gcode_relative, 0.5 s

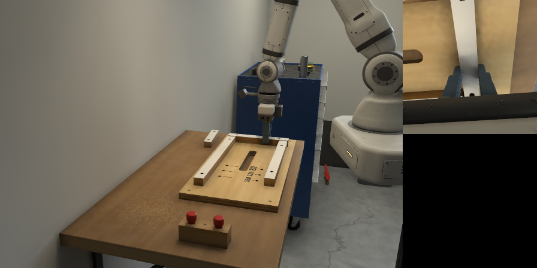R 364 -128 40, 0 0 -100, -26 -97 0, 25. Base. Camera 520 1109 439, 5 -95 -30, -100 -5 0

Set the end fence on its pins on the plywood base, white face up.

G91 G1 X0.1 Y-0.1 Z-1.3 A0.0 B0.0 C0.0 S45.9
